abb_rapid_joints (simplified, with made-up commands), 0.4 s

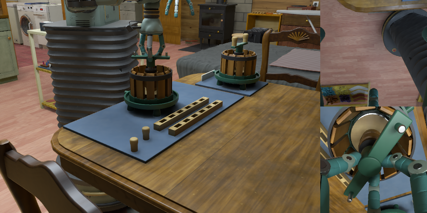R joints 100 66 -97 124 -122 111 106, 386 -325 923, -2 -3 -100, -10 99 -3, 25, tips 0 -28 146, 16 9 144, -13 8 144. L joints 119 44 -99 116 -103 111 -55, 414 198 1044, 0 0 -100, 0 -100 0, 142, tips 0 82 147, 71 -41 147, -71 -41 147. Torso joints 310. Base. Camera 664 -1477 1186, -19 91 -37, 98 20 -1
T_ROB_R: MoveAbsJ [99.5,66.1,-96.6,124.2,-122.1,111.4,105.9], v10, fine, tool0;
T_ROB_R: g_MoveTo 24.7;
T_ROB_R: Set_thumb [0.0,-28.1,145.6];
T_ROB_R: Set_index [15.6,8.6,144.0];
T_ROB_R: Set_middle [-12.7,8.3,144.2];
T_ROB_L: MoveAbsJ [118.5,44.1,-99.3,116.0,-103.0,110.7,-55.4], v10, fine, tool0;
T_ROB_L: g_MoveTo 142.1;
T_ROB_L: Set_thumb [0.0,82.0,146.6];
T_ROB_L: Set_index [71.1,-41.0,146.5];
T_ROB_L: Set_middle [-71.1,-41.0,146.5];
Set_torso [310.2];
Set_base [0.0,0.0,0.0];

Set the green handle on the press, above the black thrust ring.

T_ROB_R: MoveAbsJ [99.4,66.2,-96.7,124.1,-122.1,111.4,105.7], v10, fine, tool0;
T_ROB_R: g_MoveTo 102.7;
T_ROB_R: Set_thumb [0.0,-70.3,150.9];
T_ROB_R: Set_index [64.8,36.1,149.4];
T_ROB_R: Set_middle [-65.0,36.7,149.5];
T_ROB_L: MoveAbsJ [118.5,44.0,-99.3,115.9,-103.0,110.7,-55.4], v10, fine, tool0;
